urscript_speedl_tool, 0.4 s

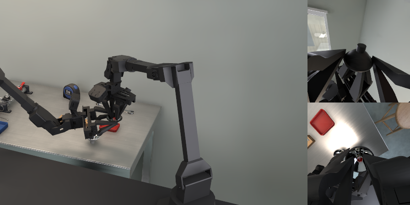R -77 757 1418, 0 100 3, 82 1 -57, 19. L -79 763 1416, 97 -17 14, -16 -9 98, 54. Camera 891, 4 44 90, 100 -8 0

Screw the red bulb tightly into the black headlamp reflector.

speedl(in_tool([0.000, 0.001, 0.000, 0.00, 0.00, -2.14]), a=5) # right
rq_move(182) # right
speedl(in_tool([0.000, 0.000, 0.000, 0.00, 0.00, 0.00]), a=5) # left
rq_move(87) # left
